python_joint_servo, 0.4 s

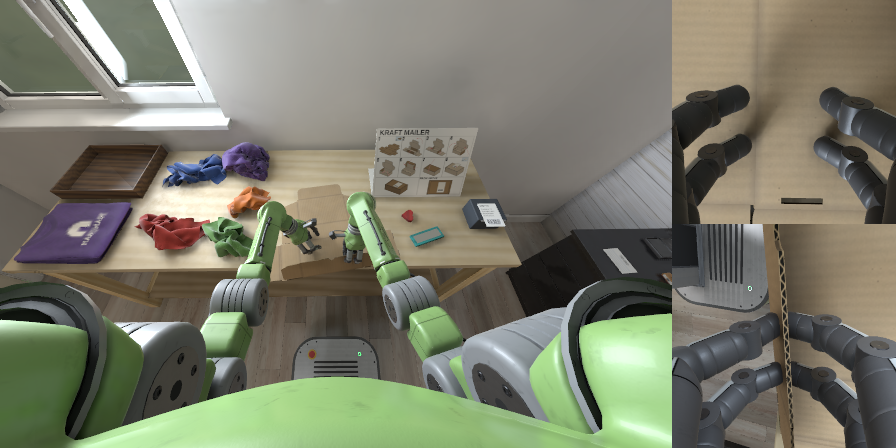R joints -15 -4 51 42 56 -129 57, 435 -58 855, -27 9 -96, 96 12 -26, 0, tips 18 -7 143, 18 5 143, -18 6 143, -18 -7 142. L joints 0 -7 58 27 55 -89 28, 520 85 826, 8 -46 -89, -99 -16 -1, 44, tips 19 30 146, 18 -30 146, -18 -30 146, -18 29 146. Torso joints 805. Base. Head 0 58. Camera 94 -2 1638, 53 0 -85, -1 -100 0
right.servo_j([-0.267, -0.069, 0.889, 0.735, 0.975, -2.250, 0.987])
right.gripper.move(0.000)
right.move_thumb(0.018, -0.007, 0.143)
right.move_index(0.018, 0.005, 0.143)
right.move_middle(-0.018, 0.006, 0.143)
right.move_ring(-0.018, -0.007, 0.142)
left.servo_j([0.006, -0.126, 1.016, 0.469, 0.953, -1.562, 0.496])
left.gripper.move(0.044)
left.move_thumb(0.019, 0.030, 0.146)
left.move_index(0.018, -0.030, 0.146)
left.move_middle(-0.018, -0.030, 0.146)
left.move_ring(-0.018, 0.029, 0.146)
torso.move(0.805)
base.move(0.000, 0.000, 0.000)
head.move(-0.008, 1.012)

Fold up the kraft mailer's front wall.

right.servo_j([-0.260, 0.244, 0.684, 0.477, 1.005, -2.281, 1.028])
right.move_thumb(0.018, 0.017, 0.129)
right.move_index(0.018, -0.030, 0.115)
right.move_middle(-0.018, -0.029, 0.116)
right.move_ring(-0.018, 0.027, 0.120)
left.servo_j([0.009, -0.121, 1.007, 0.441, 0.951, -1.532, 0.458])
left.move_index(0.018, -0.030, 0.147)
left.move_middle(-0.018, -0.034, 0.148)
left.move_ring(-0.018, 0.029, 0.148)
torso.move(0.802)
